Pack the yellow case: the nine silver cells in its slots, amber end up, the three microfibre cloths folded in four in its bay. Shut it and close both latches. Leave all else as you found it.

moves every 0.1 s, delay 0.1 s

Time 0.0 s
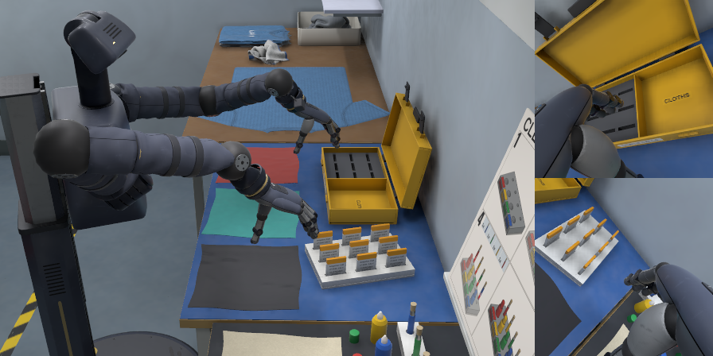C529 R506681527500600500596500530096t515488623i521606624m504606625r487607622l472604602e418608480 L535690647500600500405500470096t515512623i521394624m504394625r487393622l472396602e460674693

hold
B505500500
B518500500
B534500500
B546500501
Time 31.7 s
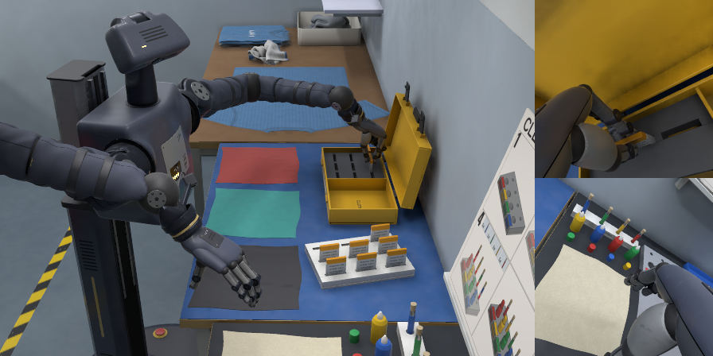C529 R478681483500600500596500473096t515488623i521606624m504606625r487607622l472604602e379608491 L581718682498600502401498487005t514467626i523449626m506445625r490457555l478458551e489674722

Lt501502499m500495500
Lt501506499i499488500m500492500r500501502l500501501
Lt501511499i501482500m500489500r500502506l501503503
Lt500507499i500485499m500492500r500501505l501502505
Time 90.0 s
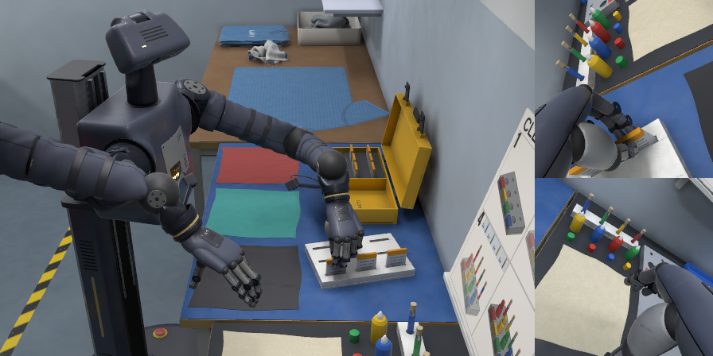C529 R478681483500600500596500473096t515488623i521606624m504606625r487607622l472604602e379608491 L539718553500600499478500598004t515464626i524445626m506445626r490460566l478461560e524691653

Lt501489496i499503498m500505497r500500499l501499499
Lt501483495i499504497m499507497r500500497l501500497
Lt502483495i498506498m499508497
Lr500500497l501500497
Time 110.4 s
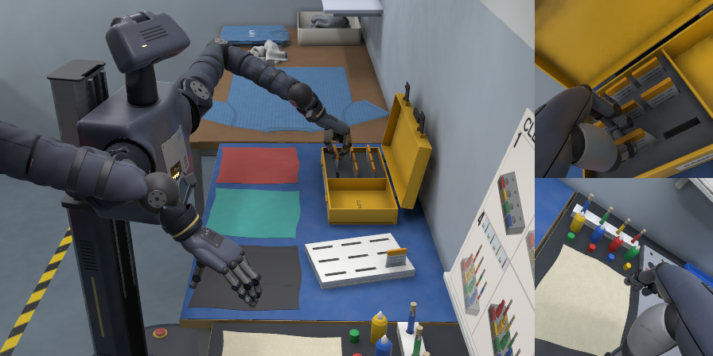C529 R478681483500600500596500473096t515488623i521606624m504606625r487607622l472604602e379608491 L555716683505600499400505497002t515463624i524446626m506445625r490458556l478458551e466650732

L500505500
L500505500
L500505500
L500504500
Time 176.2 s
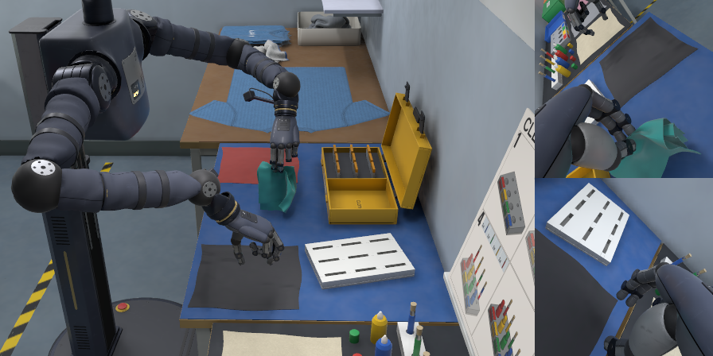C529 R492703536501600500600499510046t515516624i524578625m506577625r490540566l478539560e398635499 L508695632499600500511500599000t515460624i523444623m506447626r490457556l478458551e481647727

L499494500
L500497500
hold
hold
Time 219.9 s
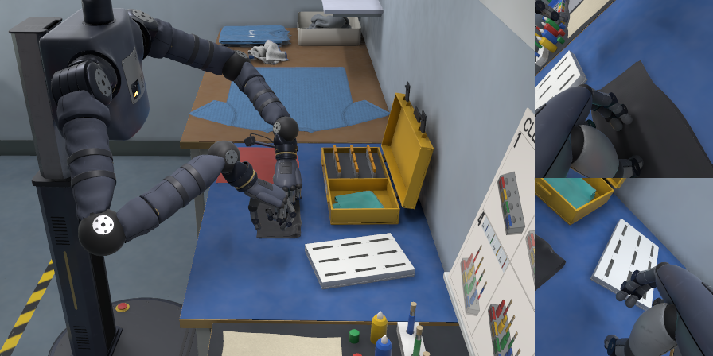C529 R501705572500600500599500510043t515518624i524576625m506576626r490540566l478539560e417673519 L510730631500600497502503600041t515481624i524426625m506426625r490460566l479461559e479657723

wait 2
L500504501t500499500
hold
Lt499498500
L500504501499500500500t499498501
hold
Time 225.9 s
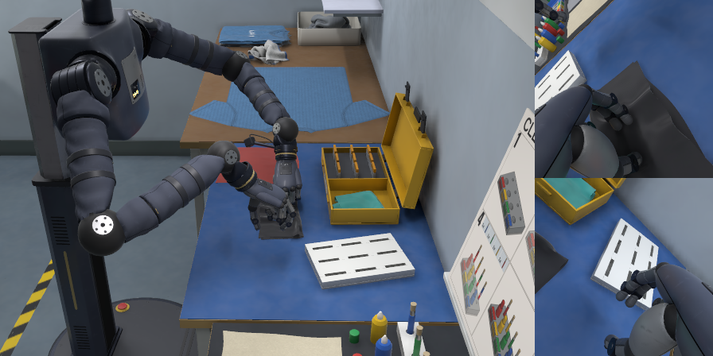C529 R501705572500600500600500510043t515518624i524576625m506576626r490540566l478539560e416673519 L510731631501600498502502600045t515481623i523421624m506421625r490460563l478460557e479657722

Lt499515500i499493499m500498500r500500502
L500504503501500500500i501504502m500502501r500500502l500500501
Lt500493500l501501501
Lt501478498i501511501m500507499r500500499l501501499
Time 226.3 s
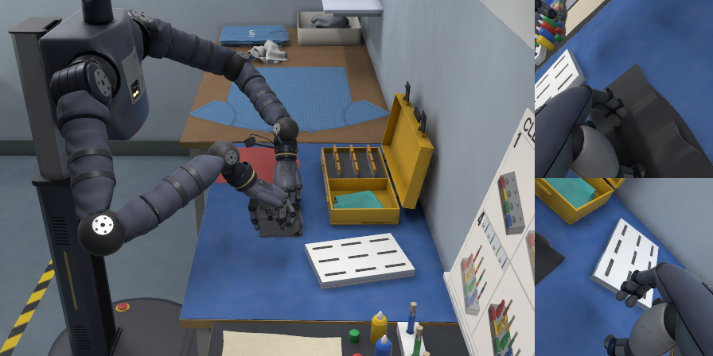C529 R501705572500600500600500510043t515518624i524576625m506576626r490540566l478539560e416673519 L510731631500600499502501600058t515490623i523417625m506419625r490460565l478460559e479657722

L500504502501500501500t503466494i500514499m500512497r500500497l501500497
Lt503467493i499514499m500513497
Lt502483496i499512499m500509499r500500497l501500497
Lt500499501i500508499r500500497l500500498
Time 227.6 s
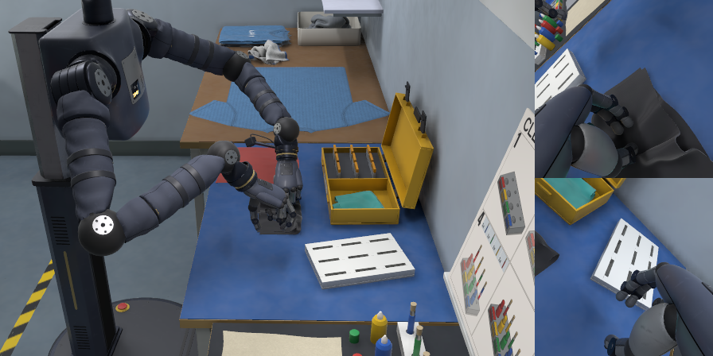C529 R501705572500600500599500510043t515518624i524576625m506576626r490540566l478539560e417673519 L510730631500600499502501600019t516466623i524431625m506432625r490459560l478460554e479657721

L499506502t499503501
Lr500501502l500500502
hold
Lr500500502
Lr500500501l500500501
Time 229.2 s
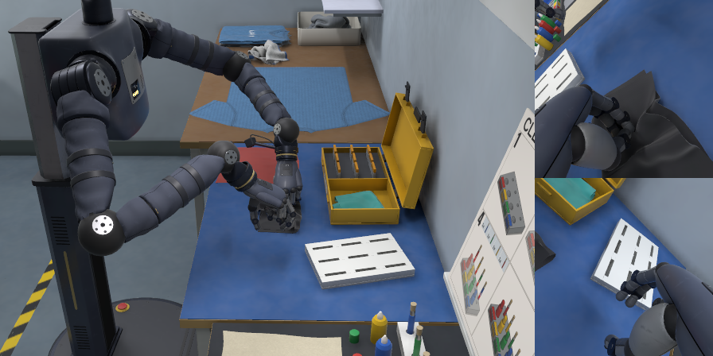C529 R501705572500600500599500510043t515518624i524576625m506576626r490540566l478539560e417673519 L510731630500600499503501600000t517447618i523440623m506446621r490459558l479459553e479657721

Lm500505498r500499498l500499498
Li499511497m500505498r499499498
L499506503t501488494i498512496m500506498l500499499
Lr500499499
Lr500499499
Lt501487493i498513496m499506497
hold
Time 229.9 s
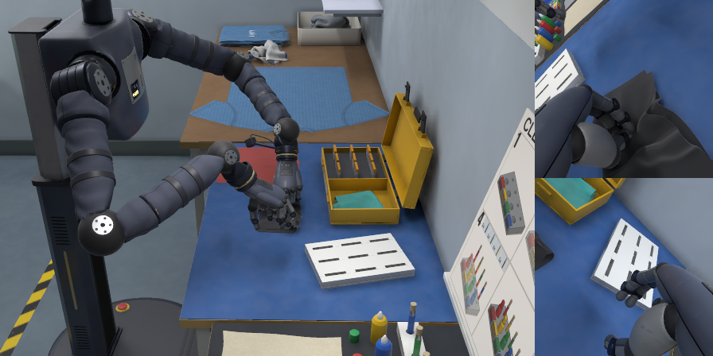C529 R501705572500600500599500510043t515518624i524576625m506576626r490540566l478539560e417673519 L510731630500600499503501600000t517447618i523441624m506447622r490457556l478458551e479657721

L499506503
L499506503
Li498513495m500505498
hold
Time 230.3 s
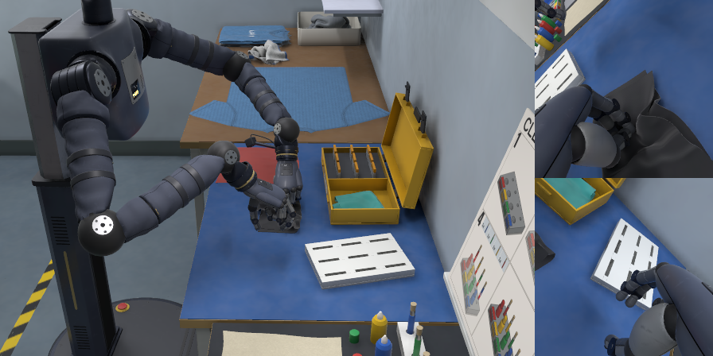C529 R501705572500600500599500510043t515518624i524576625m506576626r490540566l478539560e417673519 L510731630500600499502501600000t517446618i523441624m505450621r490457556l478458551e479657721

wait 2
L499504503t502487493
L499502503
L499499502
L499496501i498514495
L499495500500500500500
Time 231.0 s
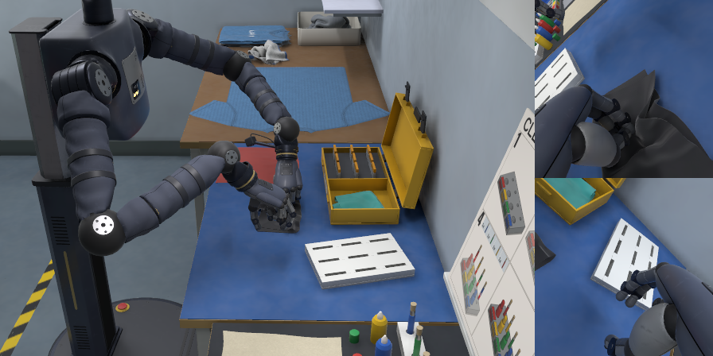C529 R501705572500600500599500510043t515518624i524576625m506576626r490540566l478539560e417673519 L510730631500600500503500600000t517446618i523442624m505450621r490457556l478458551e479656722

L500495500
L500497500t502487493m500504498
hold
hold
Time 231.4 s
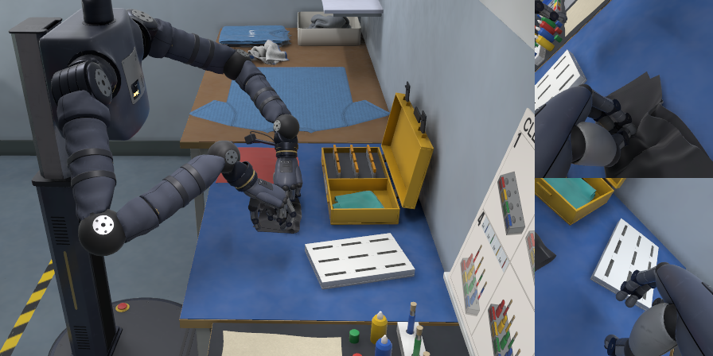C529 R501705572500600500599500510043t515518624i524576625m506576626r490540566l478539560e417673519 L510729631500600500503500600000t517445618i524442624m505450621r490457556l478458551e480656722

Lt498522506i500497501m501489504r500502507l501502506
Lt499528506i500488501m501484504
Lt499535506i500484501m501473504
Lt499527502i500483500
Li500489500r500500502l500500502
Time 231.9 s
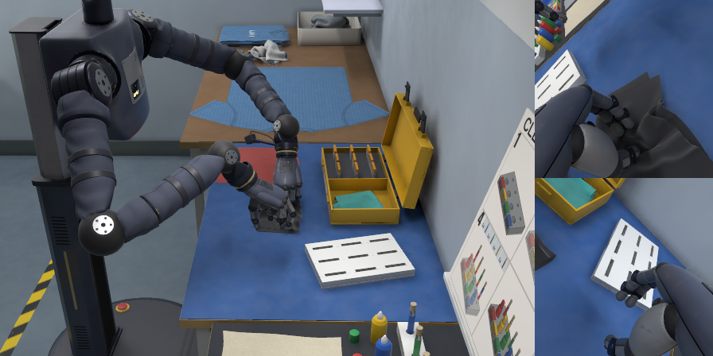C529 R501705572500600500599500510043t515518624i524576625m506576626r490540566l478539560e417673519 L510729631500600500503500600036t516478624i524427626m506426625r490459563l479460557e480656722

Lm500496500r500500502
Lr500500502
Lr500500502l500501501
hold
hold
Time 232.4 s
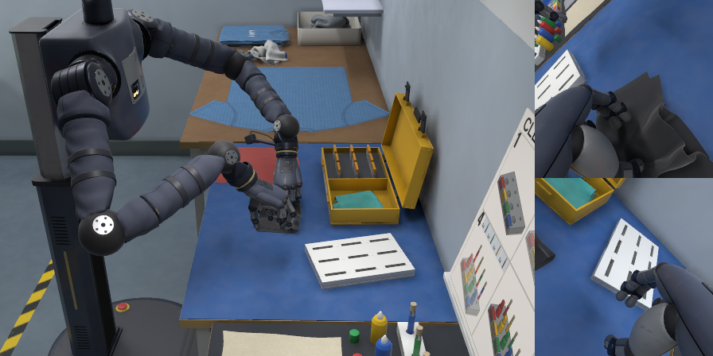C529 R501705572500600500599500510043t515518624i524576625m506576626r490540566l478539560e417673519 L510729631500600500503500600048t515485624i524422625m506422625r490459566l478461559e480656722

hold
L500496501
L499492501
L499487501
L499484502
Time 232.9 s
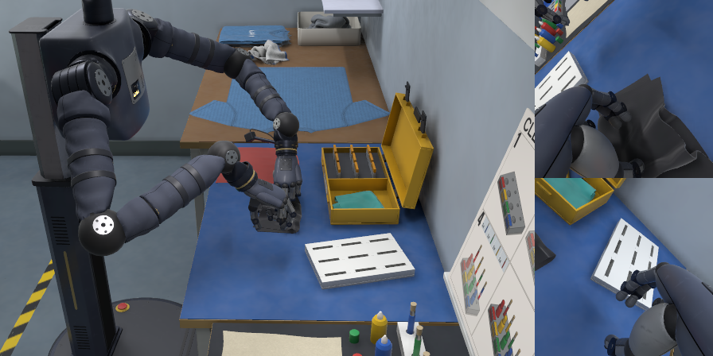C529 R501705572500600500599500510043t515518624i524576625m506576626r490540566l478539560e417673519 L510726631500600500503500600048t515485624i524422625m506422625r490459566l478461559e480654723

L499480502
L499478502
L499479503
L499482502
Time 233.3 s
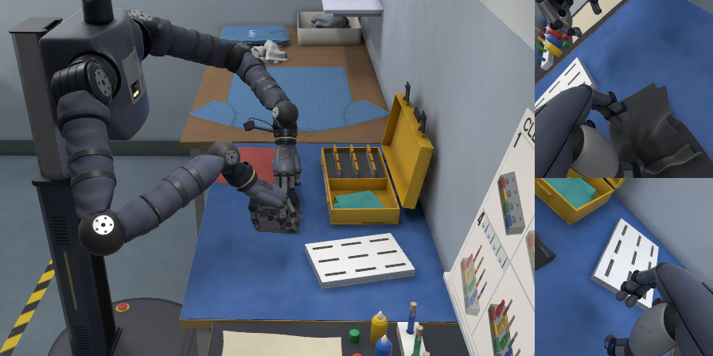C529 R501705572500600500599500510043t515518624i524576625m506576626r490540566l478539560e417673519 L510717633500600500503500600048t515485624i524422625m506422625r490459566l478461559e480650726

L499487501
L500490501
L500495501
hold
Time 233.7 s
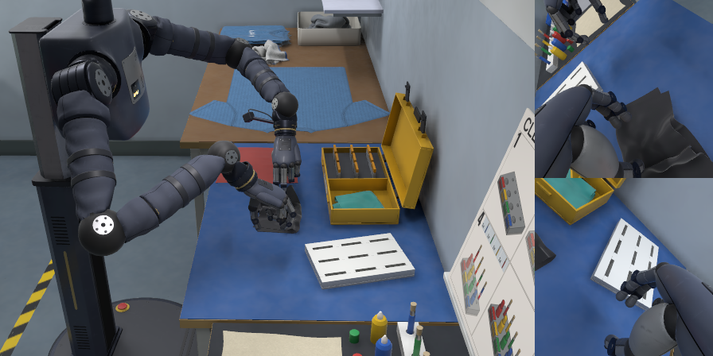C529 R501705572500600500599500510043t515518624i524576625m506576626r490540566l478539560e417673519 L509712633500600500503500600048t515485624i524422625m506422625r490459566l478461559e481648727

hold
L500500500
hold
R500501504t500508500i500492500m500491500 L499500502t500492501i500509500m500508500e500497502
R499503510t500512500i500488500m500488500 L498501505t500488501i500512500m500512500e499497504
R498505518t500511500i500488500m500487500 L497502509t500488500i500512500m500512500e496499508
R498506525t500509500i500494500m500494500 L495504512t500489500i500506500e493501511
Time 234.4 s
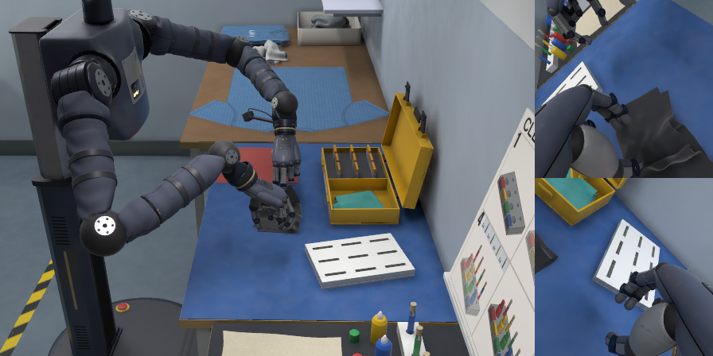C529 R501706576500600500600500510023t515528624i524566626m506565626r490540566l478539560e418675521 L509713635500600500503500600027t515475625i524432626m506433625r490459566l478461559e480648729

R498508531t500503500i500496500m500496500 L493505516t500496500i500506500m500505500e491500514
R498510536t500503500 L492505518t500496500m500504500e490499516
R497511539t500505498i499495499m500495498r500500499l500500499 L492505520t500497499i499504499m500503499
R497511540t500501500i500499500m500499500r500500499l501500500 L492505520499500500500t501488496i499507498m500506497r500500498l501500498
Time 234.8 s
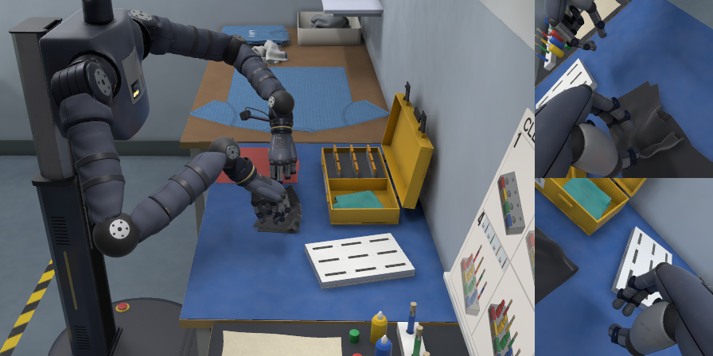C529 R501710589500600500600500510015t515532624i524562626m506562626r490540566l478539560e423683531 L506715641500600500503500600017t515470625i524438626m506438625r490459566l478461559e476647736

R497511540r499500500 L493505519t500499500i500501500m500501500r500501500l501500500
R497511540r500500501 L493505517i500499501
R497512539501500499500m500501500 L493508517r500500501l500500501
R498515538 L492511519
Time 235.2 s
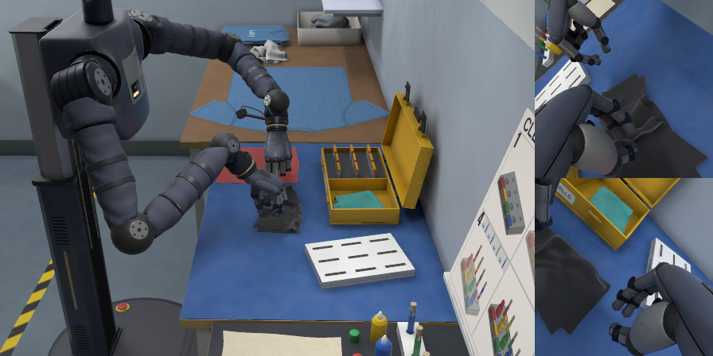C529 R501714606500600500600500510014t515532624i524561625m506561626r490540566l479539560e428690545 L504717649500600499503501600012t515466624i524440625m506440625r490460566l479461559e471648742

R498520530 L493515516
R498525518 L496520510
R499526507 L498521505
R500522501e495502500 L499518501
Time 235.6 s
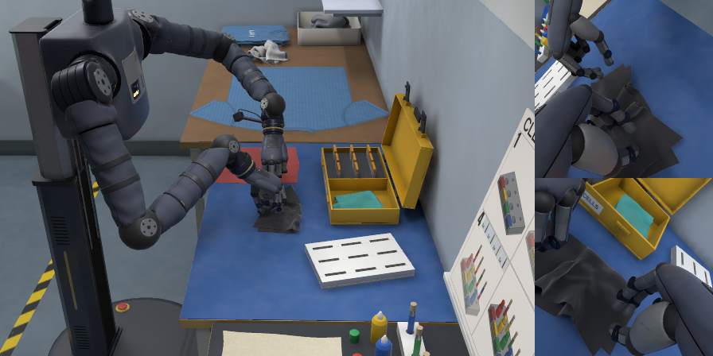C529 R500725617500600500600500510014t515532624i524561625m506561625r490540566l479539560e427693552 L501725656500600499503501600014t515468624i523439626m506439625r490460566l479461559e468651744

R500514500e498500499 L500512499
R500506500
L500501500
hold
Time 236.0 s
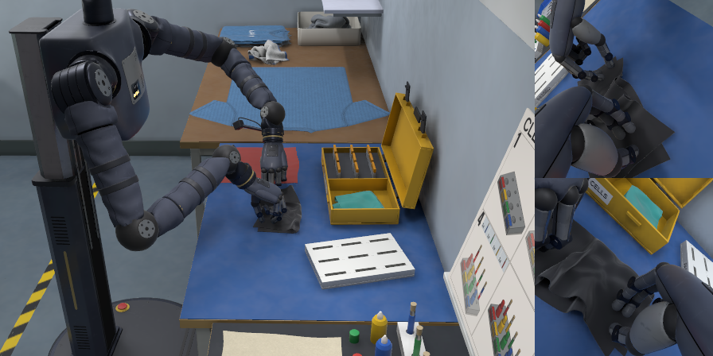C529 R500729617500600500600500510014t515532624i524561625m506561625r490540566l479539560e426694552 L501728655500600499503501600014t515468624i523439626m506439625r490460566l479461559e468652743

L500500500
R500500499
R500502499 L500501500
R500503500 L500502500
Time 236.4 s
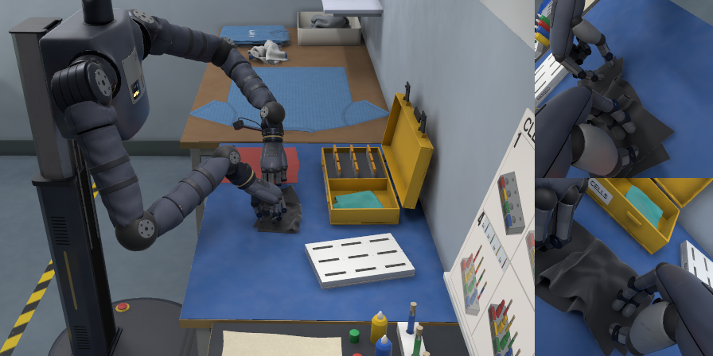C529 R500729617500600500600500510014t515532624i524561625m506561625r490540566l479539560e426694551 L501729656500600499503501600014t515468624i523439626m506439625r490460566l479461559e468652743

R500503500 L500503500
R499503500 L500503500
R499503500 L500502500
R500503500 L500502500
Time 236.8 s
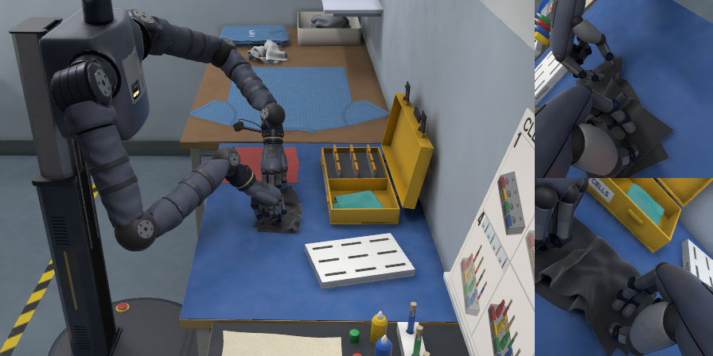C529 R500730617501600500600499510013t515533624i524561625m506561625r490540566l479539560e425694551 L501730656500600499503501600014t515468624i523439626m506439625r490460566l479461559e468653743

R500504500 L500503500
R500505500 L500503500
R500504500
L500503500
Li501499500
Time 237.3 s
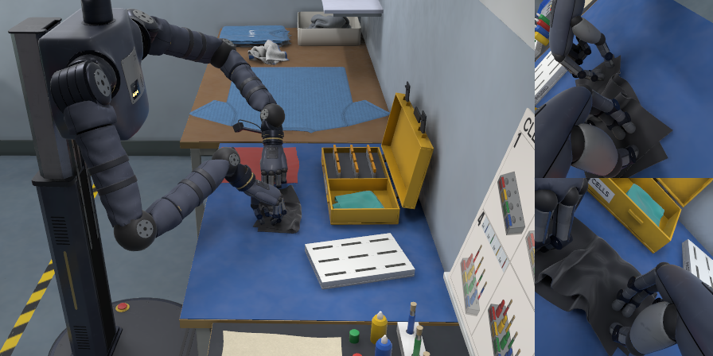C529 R500730617501600500600499510013t515533624i524561625m506561625r490540566l479539560e425694552 L501730655500600499503501600014t515468624i524439625m506439625r490460566l479461559e468653743

Rt500499501
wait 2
R500504498 L500502502
R501503496t501498500 L501502503
R501503495 L501502504i500499500
R502503494 L502502506
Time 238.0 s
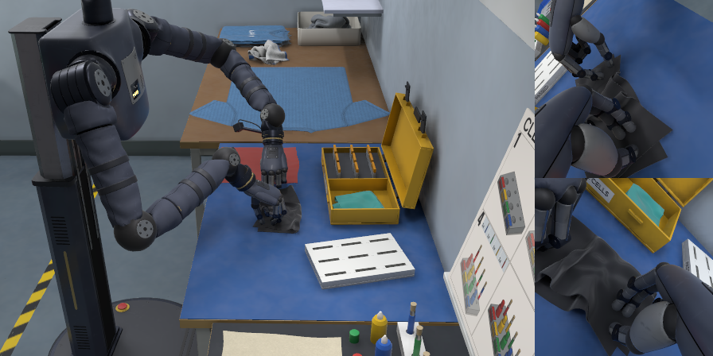C529 R500730617500600501600500510013t517533624i524561625m506561625r490540566l479539560e425694551 L502730656500600499503501600013t515467624i524438626m506439625r490460566l479461559e467653743

R502503494 L502502506
R502503493499501500500t497498501 L502502506
R502503493 L502502506t500502500
R501503493 L502502506i499501499
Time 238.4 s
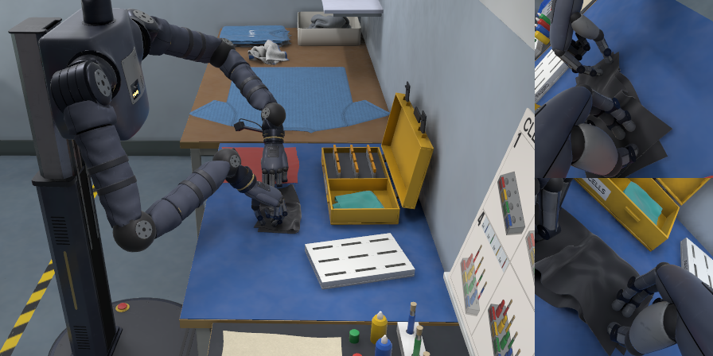C529 R501730614500600500600500509014t517532625i524561625m506561625r490540566l479539560e425693550 L502730658500600499503501600013t515466624i524437626m506439625r490460566l479461559e467653744

R501503493t496499500 L502503506
R502503493 L502502506t500503501i499502500
R502503493t496499500 L502502506t500503501i500499500
R502503493t496499500 L502503506t500497499i500501500m500503499r500500499l500500499
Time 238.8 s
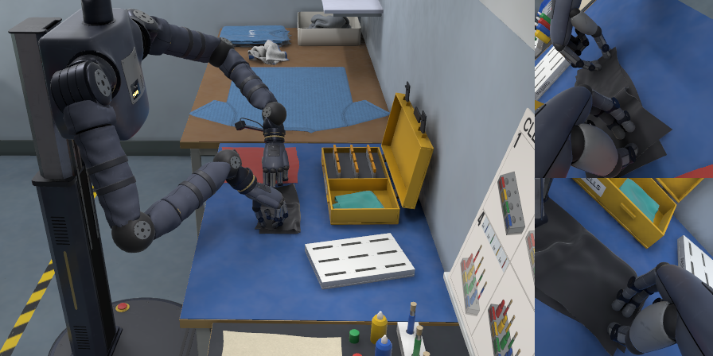C529 R501730612500600500600500509014t516532625i524561625m506561625r490540566l479539560e425693548 L503730660500600499503501600013t515466624i523438625m506439625r490460566l479461559e466653745

R502503494t495499500 L502503506t500492498i500504499m500505498r500500497l500500497
R502503494 L502503506t500492498m500505498l501500497
R502503494 L502502505r500500497
Lt500499500m500501500r500500497l501499498
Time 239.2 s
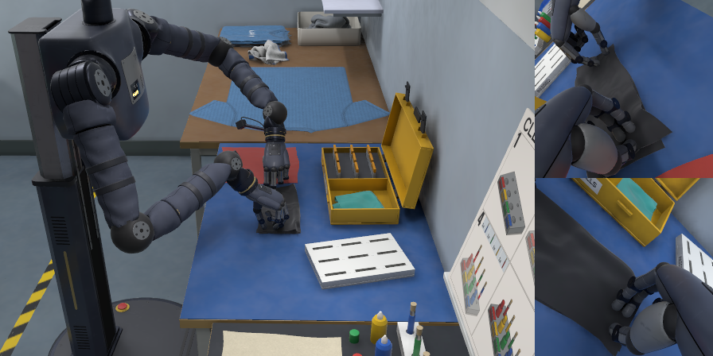C529 R502730611500600500600500509014t514532625i524561625m506561625r490540566l479539560e424692547 L503731661500600499503501600003t516459622i524440625m506444623r490460563l479461557e465653746

Rt497499499 L501502502t500502501i500501500m500500501l500500498
Rm500501500 Lt500504501m500499501r500500497l500500498
Rt498499500 Lt500504501r500499498l500499499
Rt499499500 Lr500499500l500499500
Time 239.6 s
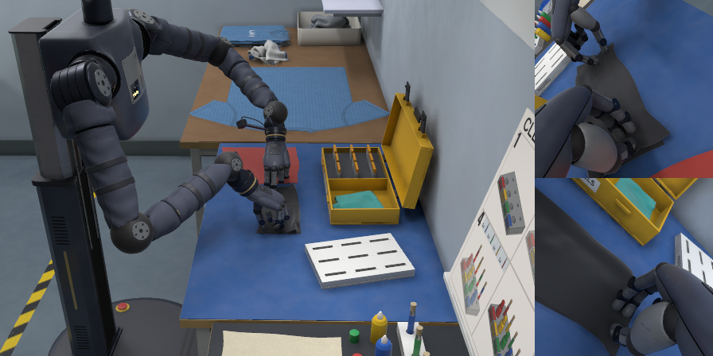C529 R502730610500600500600500509014t513532624i524561625m506561625r490540566l479539560e424692547 L504730662500600499503501600004t516460623i524439625m506443624r490460560l479461554e465653746

Lt499503501m500499501l500500501
Li500501500r500500502l500501502
R500502498t500499501 Lt500503501r500500502l500501502
R500499498 L500499501r500500503l500500502
R500496499t500499501i499500500m499501501 L500496501
R500493499 L500493501l501500502
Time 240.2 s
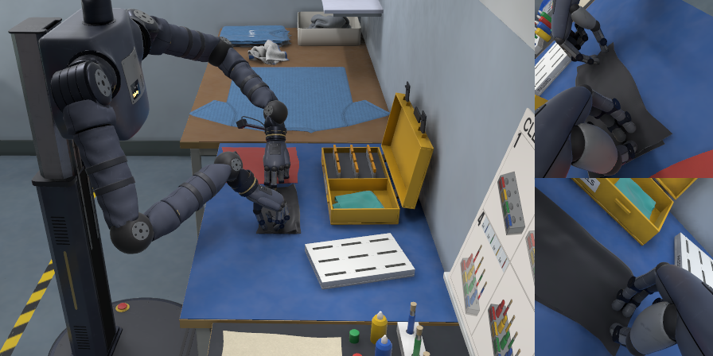C529 R502730610500600500600500509015t514531625i524561625m506562625r490540566l479539560e424692547 L504730662500600499503501600008t515464624i524440625m506443625r490459563l478460557e465652746

R500492500t501500500 L500492500
R500494500t501501500m501499500 L500494500t500504500i500499500m500496500r500500502l500500502
Ri501500500
Ll500500501
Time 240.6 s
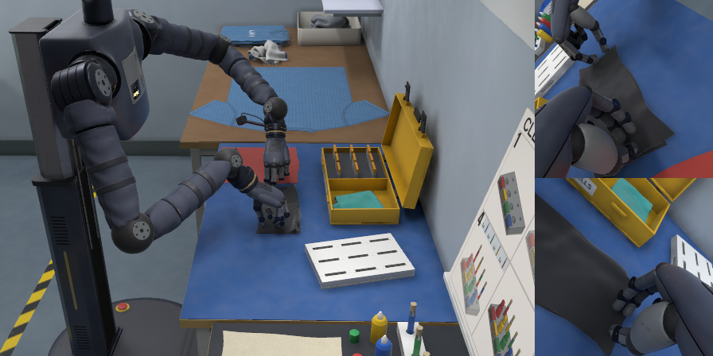C529 R502727610500600500600500509015t514532625i523561625m506562626r490540566l479539560e425692547 L504727662500600499503501600011t515466624i524440625m506441625r490459565l479461559e465651747

hold
Rt501498500i500503500m500502500 Lt500504500i500495500m500496500
R500497499t500489500i500511500m500511500 L500499498t500512500i500487500m500488500
R500493497t500484500i500516500m500516500 L501496495t500516500i500483500m500484500
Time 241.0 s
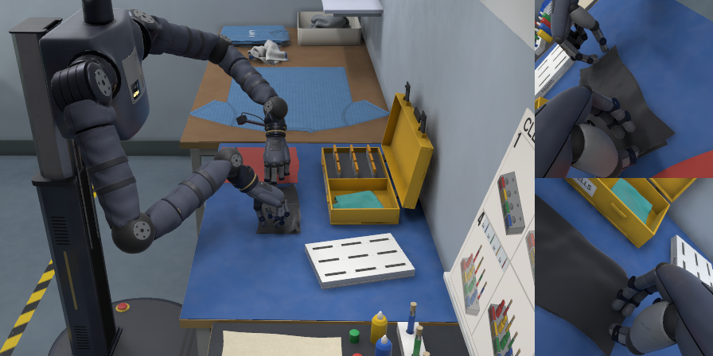C529 R502727610500600500600500509020t515529625i524565626m507564626r490540566l479539560e425692546 L504727662500600499503501600023t515472624i524434625m506434625r490459566l479461559e465651747

R501489494 L502493492
R501486493 L502492490t500507500
R501484490 L503491488
R500482488 L504490485
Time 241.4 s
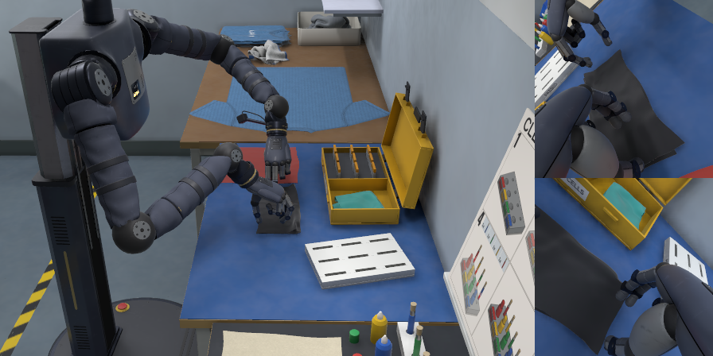C529 R502721607500600500600500509046t515516625i524578626m507578626r490540566l479539560e426690544 L505724658500600499503501600048t515484624i524422625m506422625r490459566l479461559e467651745

R501483485 L504491483
R501484484 L504494482
R501487482 L505497482
R501489480501500500500 L505498481
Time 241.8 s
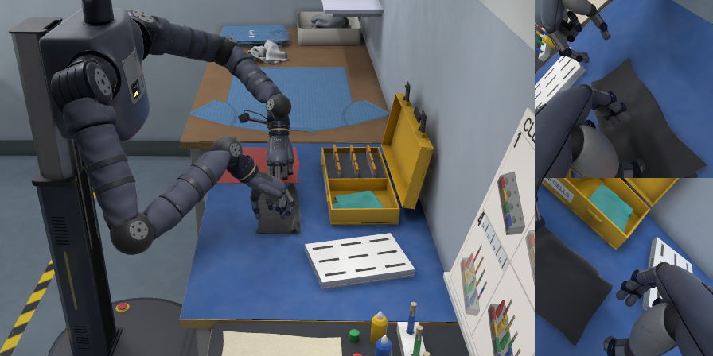C529 R502714600501600500600499509047t515516625i524578626m507578626r490540566l479539560e426687539 L506721650500600499503501600048t515485624i524421625m506422625r490459566l479461559e471651740

R500490479 L504499480e512500485
R500491479 L504500480501500499500
R500491479 L504501480
R500491479e497487482 L504501481
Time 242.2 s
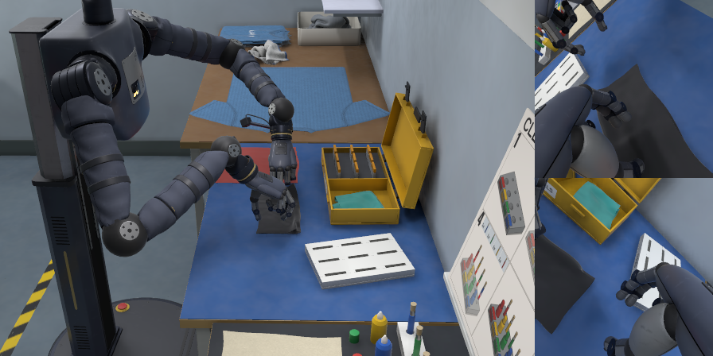C529 R502710591501600501600499509047t515516625i524578626m507578626r490540566l479539560e423683532 L508721642500600500503500600048t515485624i524421625m506422625r490459566l479461559e476652733

R501492479 L503504484
R501493479 L503507488
R500495480 L502511492
R500496482 L501513496500500500500
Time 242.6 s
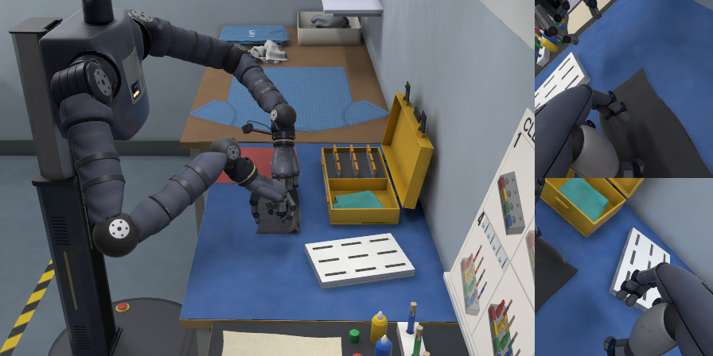C529 R502707582501600501600499509047t515516625i524578626m507578626r490540566l479539560e420678525 L509724636500600501503499600048t515485624i524421625m506422625r490459566l479461559e478654728

R500497486 L500512499
R500498490 L500510500
R500499495 L499506500
hold
